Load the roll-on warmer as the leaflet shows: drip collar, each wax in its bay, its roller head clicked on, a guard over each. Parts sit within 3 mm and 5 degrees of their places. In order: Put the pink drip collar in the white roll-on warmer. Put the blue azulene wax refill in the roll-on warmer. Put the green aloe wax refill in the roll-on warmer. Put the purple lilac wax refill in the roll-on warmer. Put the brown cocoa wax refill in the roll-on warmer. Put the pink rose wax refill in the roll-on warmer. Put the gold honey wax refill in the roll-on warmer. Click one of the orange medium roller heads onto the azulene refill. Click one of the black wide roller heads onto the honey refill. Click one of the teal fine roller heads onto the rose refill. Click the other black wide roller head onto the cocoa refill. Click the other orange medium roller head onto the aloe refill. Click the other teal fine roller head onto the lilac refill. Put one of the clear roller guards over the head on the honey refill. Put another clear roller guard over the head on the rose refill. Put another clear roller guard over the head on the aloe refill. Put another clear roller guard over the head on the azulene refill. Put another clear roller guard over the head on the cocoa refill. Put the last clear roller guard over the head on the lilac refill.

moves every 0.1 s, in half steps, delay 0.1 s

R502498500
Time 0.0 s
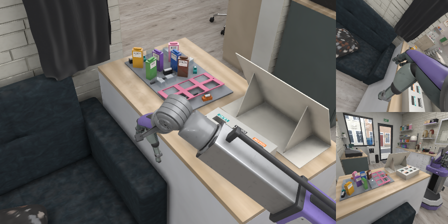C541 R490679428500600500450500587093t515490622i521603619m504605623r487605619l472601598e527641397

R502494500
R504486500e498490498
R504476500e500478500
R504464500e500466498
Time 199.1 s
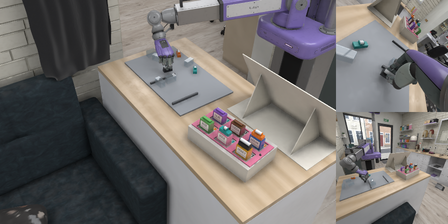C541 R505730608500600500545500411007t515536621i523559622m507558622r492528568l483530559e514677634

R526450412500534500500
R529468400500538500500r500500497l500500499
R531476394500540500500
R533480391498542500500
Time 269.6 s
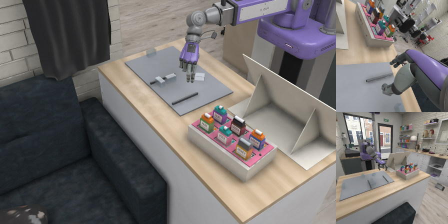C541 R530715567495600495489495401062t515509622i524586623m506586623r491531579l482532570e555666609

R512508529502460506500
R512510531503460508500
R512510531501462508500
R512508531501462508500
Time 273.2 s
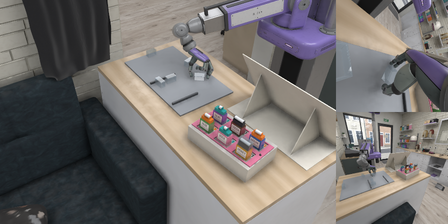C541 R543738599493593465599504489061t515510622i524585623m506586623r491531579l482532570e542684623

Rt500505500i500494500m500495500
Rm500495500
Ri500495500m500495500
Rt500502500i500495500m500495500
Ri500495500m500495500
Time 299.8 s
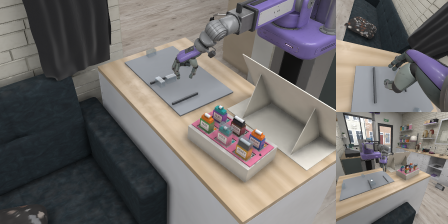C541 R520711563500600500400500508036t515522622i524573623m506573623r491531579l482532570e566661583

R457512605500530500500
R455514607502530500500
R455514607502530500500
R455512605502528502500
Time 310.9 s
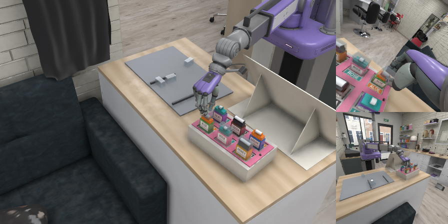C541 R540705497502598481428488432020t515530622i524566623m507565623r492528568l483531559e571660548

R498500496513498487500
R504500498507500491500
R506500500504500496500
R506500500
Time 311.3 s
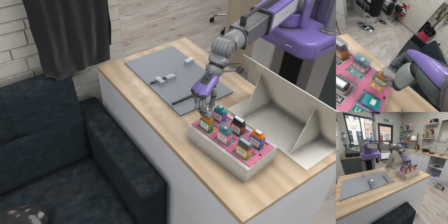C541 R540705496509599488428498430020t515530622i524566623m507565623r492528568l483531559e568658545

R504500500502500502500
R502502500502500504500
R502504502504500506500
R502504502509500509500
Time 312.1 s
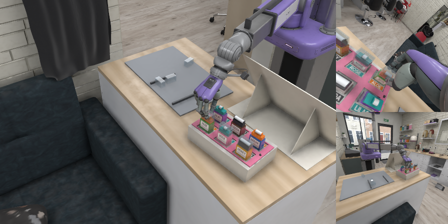C541 R541708496500600500428500430020t515530622i524566623m507565623r492528568l483531559e573658539

R500502504
R500500504
hold
hold
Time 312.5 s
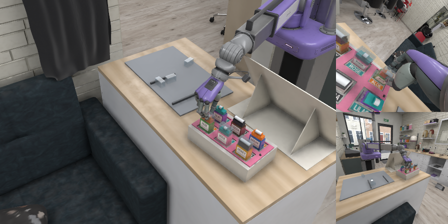C541 R541708496499600501428500430020t515530622i524566623m507565623r492528568l483531559e573659539

R500500502500502500500
R500500502500504500500t500506499i499498500m499497500l501500500
Rt500502500i500499500m500499500r500500499l501500500
R500498504t500499500i501500500m500500499r500500501l500500501
Ri500501500m500501500r500500501l500500501
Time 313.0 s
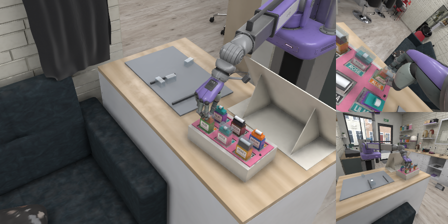C541 R541709496499600501427500432021t515529622i524566623m506566623r492528568l483531559e573659538

Rt500499500m500501500r500500499
Ri500502500m500501500r500500499
Rt500497500i500503500m500503500
Rt500494500i500506500m500506500r500501503l500500502
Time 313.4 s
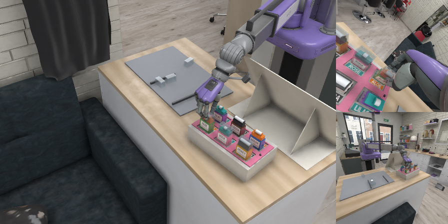C541 R541709496499600501427500432024t515528622i524567623m506567623r492528568l483531559e573659538

Ri500504500r500502505l500500505
Rr500502506l500500506
Rr499502505l500500505
Rl500500504
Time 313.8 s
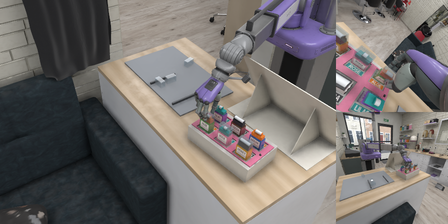C541 R541709496499600501427500432035t515522622i524572623m506573623r492530574l483531565e573659538

R500494502r500501503l500500504
R498480504l500501503
R497464512r500500501
R484456535l500501501
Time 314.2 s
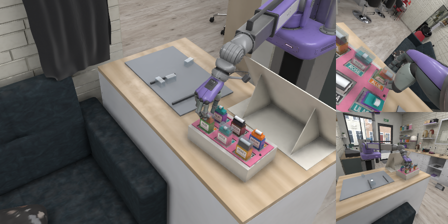C541 R541708496499600501427500432035t515522622i524572623m506573623r492531578l483531568e573658538

R470460562500502500500l500501502
R458484585
R453508596500504500500
R451522598
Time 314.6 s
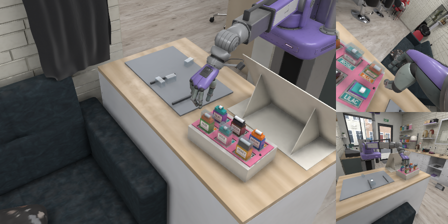C541 R534702509499600501426500432035t515522622i524572623m506573623r491531578l482532570e567654552

R449524602500504500500
R449524600
R449524600500504500500
R449524600
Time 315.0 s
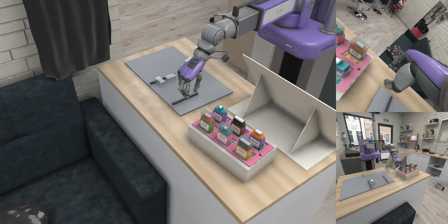C541 R524707529499600500425500434035t515522622i524572623m506573623r491531578l482532570e560658570

R451526602500504500500
R451526602
R449524600500504500500
R449524600
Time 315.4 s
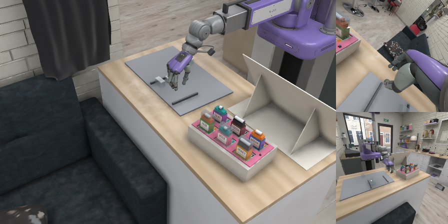C541 R513712549500600500423500436035t515522622i524572623m506573623r491531578l482532570e552663587

R451526600502504500500
R451526600
R451524598500504500500
R452524594
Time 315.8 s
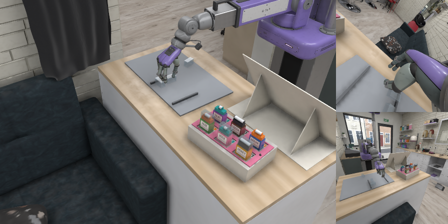C541 R503718569500600500422500437035t515522622i524572623m506573623r491531578l482532570e544668603

R458524585
R470528560502502502500
R486530531
R497522510
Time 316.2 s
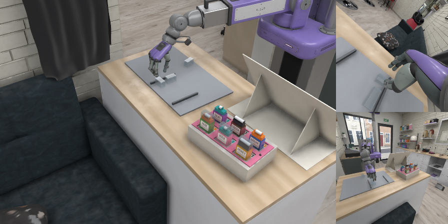C541 R495724584500600500421500439035t515522622i524572623m506573623r491531578l482532570e538673613

R500506504500500500500
hold
hold
R500498500
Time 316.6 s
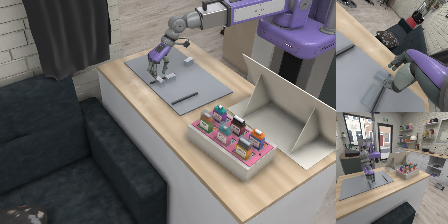C541 R495726585500600500421500439035t515522622i524572623m506573623r491531578l482532570e538673613

hold
hold
R502500498
hold
hold
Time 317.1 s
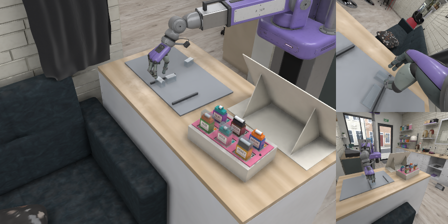C541 R495726584500600500421500439035t515522622i524572623m506573623r491531578l482532570e538674613

hold
R502516504
R504534504
R504542504
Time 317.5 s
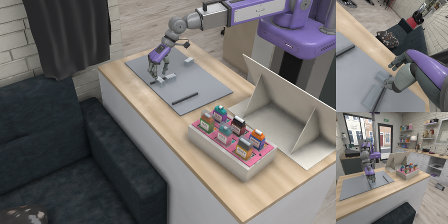C541 R495727584500600500421500439035t515522622i524572623m506573623r491531578l482532570e538675613

R502538502
R502524502
hold
hold
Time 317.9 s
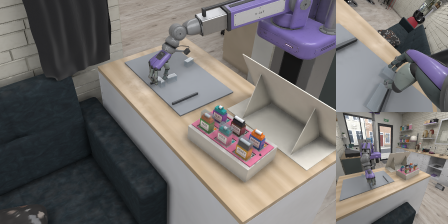C541 R495735585500600500421500439035t515522622i524572623m506573623r491531578l482532570e539681613

Rt500503500i499498500m500498500
R500500500t500506500i499494500m500494500
Ri500494500
Rt500506500i500494500m500494500
Rt500505500i500494500m500494500
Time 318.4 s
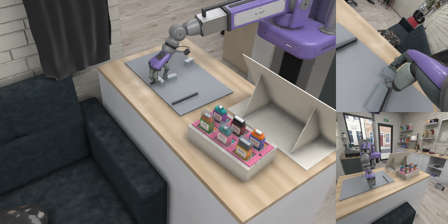C541 R495735585500600500421500439026t515527622i524567623m506568623r491531578l482532570e538681613

Rt500502500i500494499m500494500
Rt500504498i500497499m500498499
Rt501510496i499497499m500497498r500499496l501500498
Rt501511496l501499496
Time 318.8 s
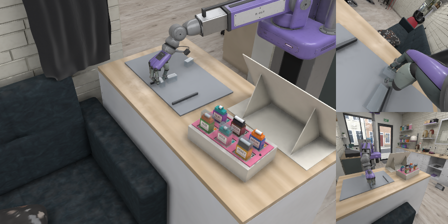C541 R495735584500600500421500439021t515528622i524564623m507564623r491531578l482532570e538681613

Rt501509498i499496500r500499496
Rm499496498r500499496l501499496
Ri500494499r500499496l501500496
hold
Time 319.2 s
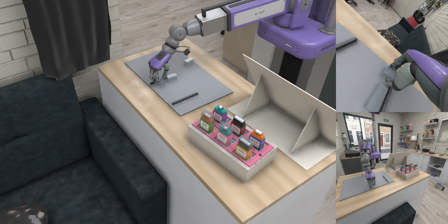C541 R495735585500600500421500439020t515529622i524565623m506565623r492530574l483531565e538681613

Ri499495499m500496499r500499496l501500497
R502488502
R504470500r500499496l501500497
R511450489
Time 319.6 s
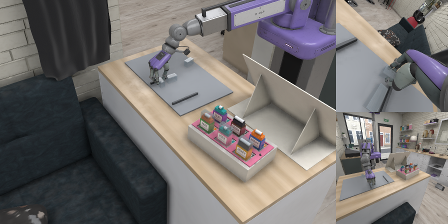C541 R496734585500600500421500439020t515529622i523564623m506565623r492529570l483531561e539679613

R526434470498500500500r500500496
R543434449496500500500
R559446430496498500500
R567460421494498500500
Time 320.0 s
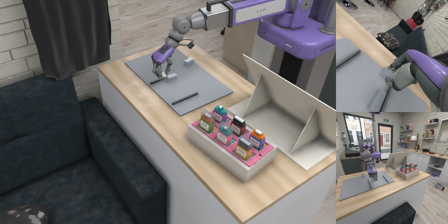C541 R500723579500600499421499439020t515529622i523564623m506565623r492529567l484531558e543671609

R568466417494498500500
R568468417494498500500
R570468415494498498500
R570468417494498498500
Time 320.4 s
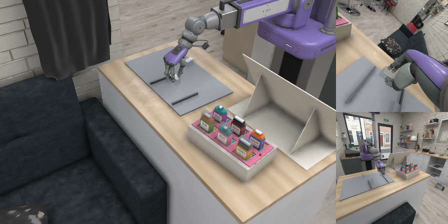C541 R516715559499600495422496438020t515529622i523564623m506565623r492529567l484531558e558665594

R570466415494498500500
R568468417494498500500
R570468417494496500500
R568468417494496498500
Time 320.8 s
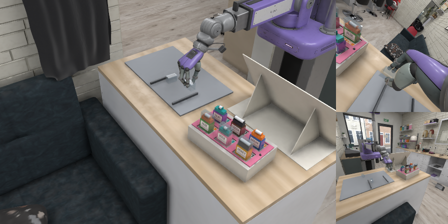C541 R528709544499600492422494437020t515529622i523564623m506565623r492529567l484531558e567661584

R568468417494498498500
R569468419494498498500
R571466419494498500500
R570466417494498500500
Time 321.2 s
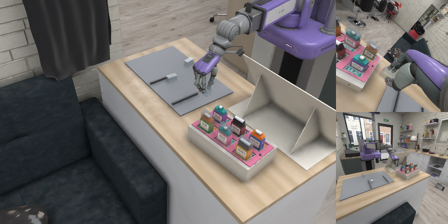C541 R545702524500599488424492436020t515529622i523564623m506565623r492529567l484531558e581655568

R568468417494498500500
R568468417492498499500
R568466417492496499500
R569466419
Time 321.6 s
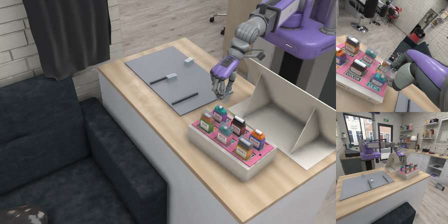C541 R559695506499599484424489435020t515529622i523564623m506565623r492529567l484531558e592651554

R569468419494498500500
R569470419494498500500
R568476417494498500500
R563498423494498498500
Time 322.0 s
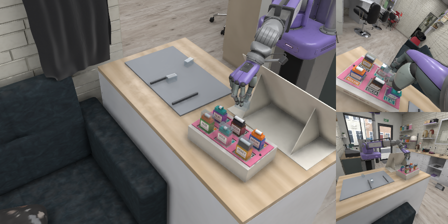C541 R573689488499598481425487435020t515529622i523564623m506565623r492529567l484531558e603647540

R552532438494498498500
R533554462
R517552483
R506536498
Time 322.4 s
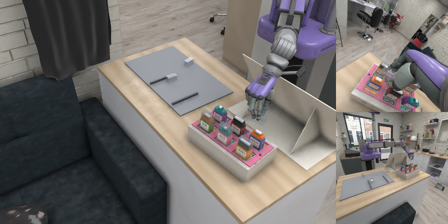C541 R582695477500598479426486434020t515529622i523564623m506565623r492529567l484531558e608652533

R502514502
R500502502
hold
hold
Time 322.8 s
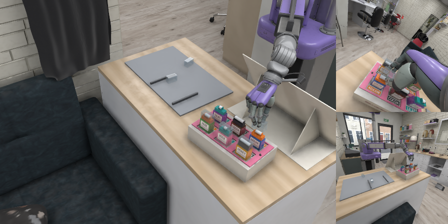C541 R583700476500598478426486434020t515529622i523564623m506565623r492529567l484531558e609656532

hold
hold
R500496504
R500496506
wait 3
R500500500500500502500
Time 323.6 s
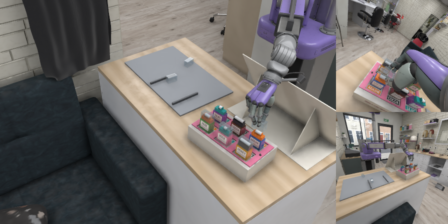C541 R583699477500598478426486434020t515529622i523564623m506565623r492529567l484531558e609656532

R500504500
R500512500
R500516502
R500516504
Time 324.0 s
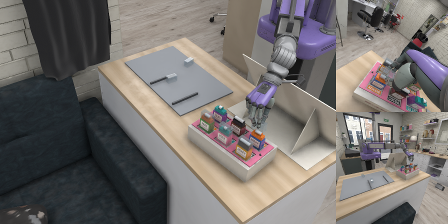C541 R583701476499598479426485434020t515529622i523564623m506565623r492529567l484531558e609658532

R502512506
R502508506
R500506504
hold
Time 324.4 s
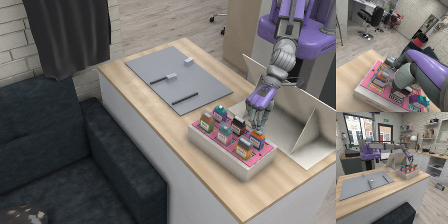C541 R583704477499598479426485434020t515529622i523564623m506565623r492529567l484531558e610660533

R498500500
R496498498t500508498i500496499r500501498l500500501
R494498496
R494498496502498498500
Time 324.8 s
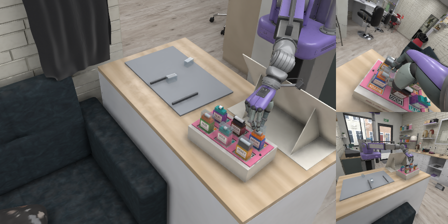C541 R583705476499598479426485434020t515529622i524564623m506565623r492529567l483531558e609661532

R496498496506498496500
R494498496511498489500
R494498494515498485500
R498500496511498487500
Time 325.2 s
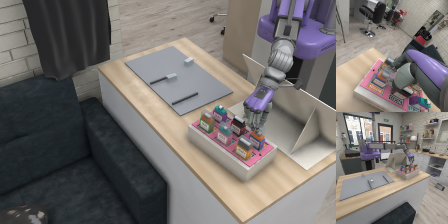C541 R582705475506599486426495432020t515529622i524564623m506565623r492529566l483531558e605658527

R504500498507500491500
R506500500
R506500498
R504500500
